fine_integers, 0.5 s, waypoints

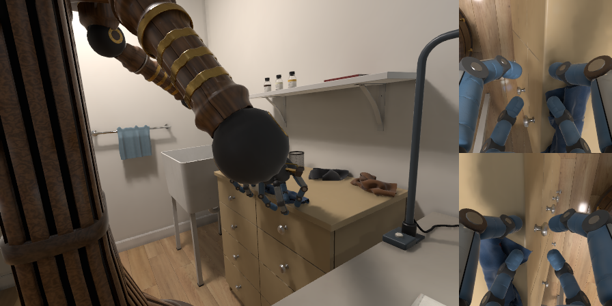R 530 -208 159, 25 -5 -97, -67 71 -21, 57, tips 0 -38 179, 38 0 178, 0 39 179, -39 -1 178. L 537 4 160, 25 5 -97, 68 70 21, 58, tips 0 38 179, 38 0 179, 0 -39 179, -38 0 178. Base. Camera 0 -781 494, 48 86 -18, 86 -50 -7
52970,-20793,15945,-11040,27011,-2023,5723,0,-3824,17890,3788,11,17847,42,3858,17922,-3877,-86,17828,53708,365,15985,11217,26989,2050,5764,0,3834,17899,3842,-15,17854,26,-3890,17892,-3802,45,17819,0,0,0

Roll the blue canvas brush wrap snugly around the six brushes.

52965,-22235,15661,-11076,27100,-2075,5750,0,-3830,17889,3983,12,17948,42,3852,17921,-3921,-4,17997,53666,803,15708,11236,27043,2081,5745,0,3871,17899,3807,-15,17836,59,-3890,17922,-3907,15,17910,60,-12,-2
